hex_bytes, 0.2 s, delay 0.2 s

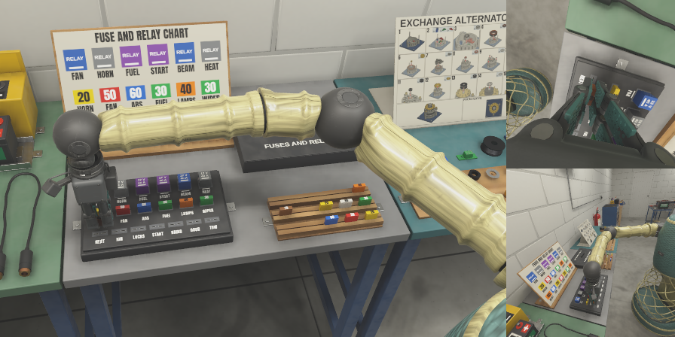R -265 860 684, 1 100 0, -20 0 98, 8. Base. Camera 1747, 4 71 70, 100 -6 0

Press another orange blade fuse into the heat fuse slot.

800800800800800800FFF800800800
